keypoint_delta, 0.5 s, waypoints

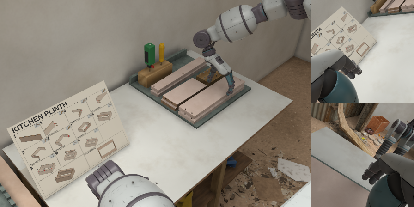R 325 998 1361, 0 100 0, 69 0 -73, 110, tips 21 -7 153, 30 123 155, 6 123 155. L -133 911 646, 0 100 0, 30 0 -95, 119, tips 22 14 152, 30 -130 154, 6 -130 154. Base. Camera 1078, 0 63 77, 100 0 0

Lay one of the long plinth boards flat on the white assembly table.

R500530500495498504502500498t500500500i500500500m500501500 L500499500501501500501500500 B500500500
